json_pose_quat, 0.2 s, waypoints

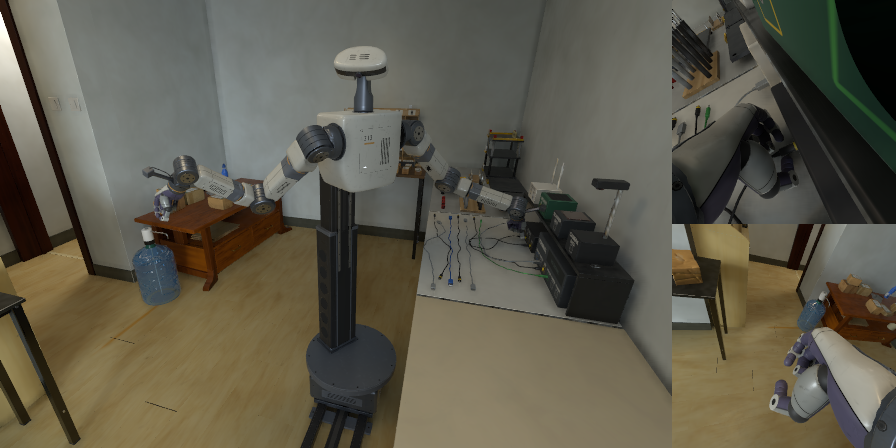R -190 -692 288, 4 -33 -94, -99 -13 0, 11, tips 17 28 106, 17 66 108, 7 43 74, -10 40 66, -21 39 59. L 351 767 24, 21 15 -97, 57 -82 0, 12, tips 18 -28 106, 17 -66 108, 6 -44 74, -10 -40 66, -22 -40 59. Base. Camera 1029 -828 719, -75 54 -39, 59 81 -1
{"right": {"position": [-0.190, -0.692, 0.288], "rotation": [0.111, 0.741, -0.650, 0.127], "gripper": 0.011, "thumb": [0.017, 0.028, 0.106], "index": [0.017, 0.066, 0.108], "middle": [0.007, 0.043, 0.074], "ring": [-0.010, 0.040, 0.066], "little": [-0.021, 0.039, 0.059]}, "left": {"position": [0.351, 0.767, 0.024], "rotation": [0.038, -0.947, -0.295, -0.123], "gripper": 0.012, "thumb": [0.018, -0.028, 0.106], "index": [0.017, -0.066, 0.108], "middle": [0.006, -0.044, 0.074], "ring": [-0.010, -0.040, 0.066], "little": [-0.022, -0.040, 0.059]}, "base": [0.000, 0.000, 0.000]}

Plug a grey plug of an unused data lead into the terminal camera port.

{"right": {"position": [-0.191, -0.692, 0.288], "rotation": [0.111, 0.740, -0.651, 0.127], "gripper": 0.012, "index": [0.018, 0.066, 0.108], "ring": [-0.010, 0.041, 0.066]}, "left": {"position": [0.337, 0.757, 0.045], "little": [-0.021, -0.039, 0.059]}}
